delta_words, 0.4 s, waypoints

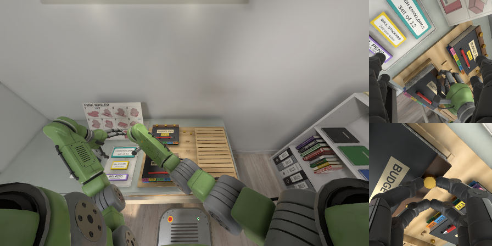R -204 742 357, 9 99 7, -63 0 77, 15, tips 18 -16 146, 18 15 146, -18 5 143, -18 -7 143. L -386 594 340, 21 93 31, 53 -37 76, 126, tips 18 74 147, 18 -74 147, -18 -74 147, -18 74 147. Base. Camera 859, 0 77 63, 100 0 0

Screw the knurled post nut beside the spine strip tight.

R right 2 near 3 cw 12 close 14t500504499i500495498m500499500r500502500 L right 0
